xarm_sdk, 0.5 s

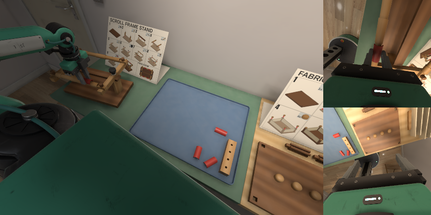R 462 -319 388, 0 0 -100, 0 -100 0, 110. L 316 642 180, 0 -1 -100, 95 30 0, 25. Base. Head 37 53. Camera 113 45 649, 48 36 -80, 60 -80 0
right.set_servo_cartesian([461.7, -319.1, 387.8, 180.0, 0.1, 0.0])
right.set_gripper_position(850)
left.set_servo_cartesian([316.3, 642.3, 180.2, 180.0, 0.7, 107.5])
left.set_gripper_position(196)
base.move(0.0, 0.0, 0.0)
head.move(36.6, 52.8)

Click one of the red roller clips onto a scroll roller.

right.set_servo_cartesian([462.0, -318.8, 387.6, 180.0, 0.1, 0.0])
left.set_servo_cartesian([315.9, 641.8, 174.1, 180.0, 0.8, 107.4])
left.set_gripper_position(7)
head.move(36.5, 52.8)
